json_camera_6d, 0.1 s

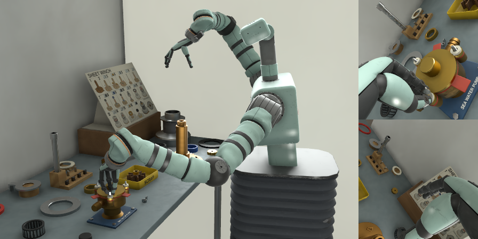R -1 -218 1681, 1 97 26, -98 -4 20, 81, tips 13 -10 103, 18 89 104, 3 90 105. L -216 220 1305, 2 97 26, 72 17 -67, 5, tips 13 -27 105, 18 -43 106, 3 -47 106. Base. Camera 667, -1 -97 -26
{"right": {"position": [-0.001, -0.218, 1.681], "rotation": [-0.200, 0.256, -0.946, -0.980, -0.040, 0.196], "gripper": 0.081, "thumb": [0.013, -0.010, 0.103], "index": [0.018, 0.089, 0.104], "middle": [0.003, 0.090, 0.105]}, "left": {"position": [-0.216, 0.220, 1.305], "rotation": [0.691, -0.198, 0.696, 0.723, 0.166, -0.671], "gripper": 0.005, "thumb": [0.013, -0.027, 0.105], "index": [0.018, -0.043, 0.106], "middle": [0.003, -0.047, 0.106]}, "base": [0.000, 0.000, 0.000]}

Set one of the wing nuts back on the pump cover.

{"right": {"position": [-0.001, -0.218, 1.682], "rotation": [-0.200, 0.256, -0.946, -0.980, -0.041, 0.196], "gripper": 0.081, "thumb": [0.013, -0.010, 0.103], "index": [0.018, 0.089, 0.104], "middle": [0.003, 0.090, 0.105]}, "left": {"position": [-0.215, 0.223, 1.306], "rotation": [0.690, -0.198, 0.696, 0.723, 0.165, -0.671], "gripper": 0.000, "thumb": [0.013, -0.036, 0.102], "index": [0.017, -0.038, 0.104], "middle": [0.003, -0.042, 0.103]}, "base": [0.000, 0.000, 0.000]}
